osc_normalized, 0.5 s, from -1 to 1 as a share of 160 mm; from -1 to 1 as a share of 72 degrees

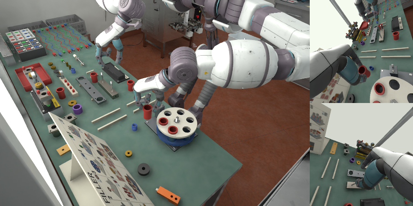R 660 -1 225, 0 0 -100, 94 -34 0, 27, tips 21 25 153, 22 92 155, 9 54 93. L 666 288 166, 1 0 -100, -60 80 -1, 18, tips 21 -31 153, 23 -84 155, 9 -55 80. Base. Camera 1019 753 710, -48 -57 -67, -78 62 3

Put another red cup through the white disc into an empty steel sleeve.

[0.000, 0.000, 0.000, 0.000, 0.000, 0.000, 0.53, 0.000, 0.000, 0.000, 0.000, 0.000, 0.000, 0.000, 0.000, 0.000, -0.684, 0.183, 0.002, 0.001, 0.004, -0.208, 0.94, 0.000, 0.000, 0.000, 0.000, 0.000, 0.000, 0.000, -0.005, -0.011, 0.000, 0.000, 0.000]
